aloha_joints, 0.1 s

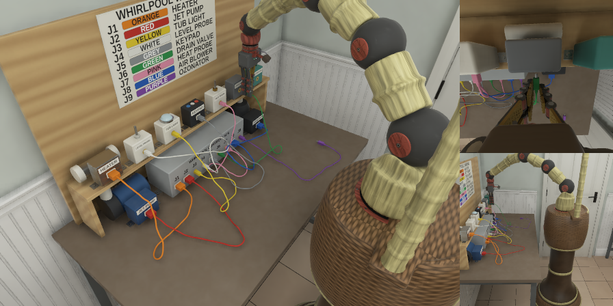R joints 26 50 11 62 0 56 -26, 718 -328 1085, 0 0 -100, 1 -100 0, 12. Torso joints 416. Base. Camera 1 693 1777, 48 -60 -64, -78 -62 -1
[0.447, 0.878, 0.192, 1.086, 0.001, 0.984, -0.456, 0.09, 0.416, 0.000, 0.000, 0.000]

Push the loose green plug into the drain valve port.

[0.446, 0.882, 0.191, 1.081, 0.001, 0.985, -0.455, 0.00, 0.416, 0.000, 0.000, 0.000]
